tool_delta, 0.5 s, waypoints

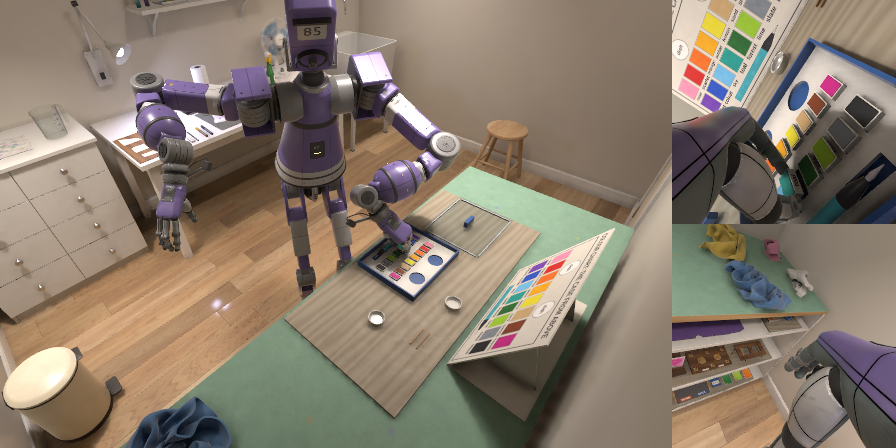R -442 667 752, 0 100 0, -15 0 -99, 96, tips 15 -12 123, 21 106 124, 4 106 125, -13 107 122. L 185 817 831, 29 91 29, -72 1 70, 14, tips 15 -27 124, 15 -67 126, 6 -45 64, -10 -42 58. Base. Camera 854, -2 65 76, 100 3 0

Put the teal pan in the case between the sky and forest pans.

R500500500t500500500i500500500r500500500 L501499503500500500486t501492498i501508498m500500501r500501500
